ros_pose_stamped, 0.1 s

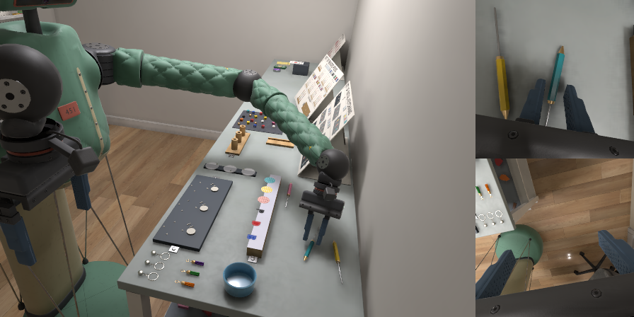R 508 -540 1191, 0 0 -100, 0 -100 0, 110. L 897 -105 888, -11 -49 -86, -98 21 1, 26. Base. Camera 834 -859 1526, -18 86 -48, 97 23 4
right_pose: {position: {x: 0.5081, y: -0.5397, z: 1.1906}, orientation: {x: -1.000, y: 0.000, z: 0.001, w: 0.001}}
right_gripper: {position: 0.1100}
left_pose: {position: {x: 0.8973, y: -0.1054, z: 0.8879}, orientation: {x: 0.606, y: -0.752, z: 0.161, w: 0.205}}
left_gripper: {position: 0.0260}
base: {forward: 0.0000, left: 0.0000, turn_left: 0.000}

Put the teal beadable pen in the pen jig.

right_pose: {position: {x: 0.5082, y: -0.5394, z: 1.1906}, orientation: {x: -1.000, y: 0.000, z: 0.001, w: 0.001}}
left_pose: {position: {x: 0.8973, y: -0.1060, z: 0.8758}, orientation: {x: 0.606, y: -0.752, z: 0.161, w: 0.205}}
base: {forward: 0.0000, left: -0.0001, turn_left: 0.000}
